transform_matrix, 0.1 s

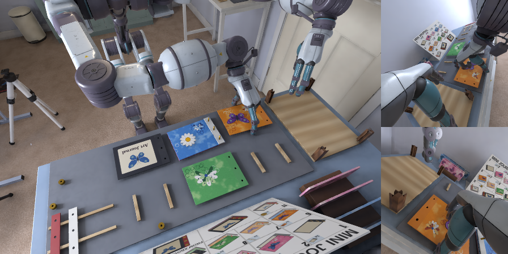R 718 299 821, -1 0 -100, 100 -3 -1, 90, tips 17 -10 152, 30 52 80, 6 150 151. L 732 490 942, -1 0 -100, -72 69 0, 119, tips 22 14 152, 30 -130 154, 6 -130 154. Base. Camera 1129 -100 1449, -56 23 -80, 41 91 -3
right matrix: 0.026 1.000 -0.007 0.718 1.000 -0.026 -0.001 0.299 -0.001 -0.007 -1.000 0.821; gripper: 0.090; thumb: 0.017 -0.010 0.152; index: 0.030 0.052 0.080; middle: 0.006 0.150 0.151
left matrix: -0.694 -0.720 -0.005 0.732 -0.720 0.694 0.000 0.490 0.004 0.004 -1.000 0.942; gripper: 0.119; thumb: 0.022 0.014 0.152; index: 0.030 -0.130 0.154; middle: 0.006 -0.130 0.154
base: 0.000 0.000 0.000

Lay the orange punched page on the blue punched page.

right matrix: 0.025 1.000 -0.009 0.717 1.000 -0.025 -0.001 0.299 -0.001 -0.009 -1.000 0.818; gripper: 0.075; thumb: 0.021 0.001 0.152; middle: 0.006 0.137 0.155
left matrix: -0.694 -0.720 -0.006 0.733 -0.720 0.694 0.000 0.490 0.004 0.004 -1.000 0.941
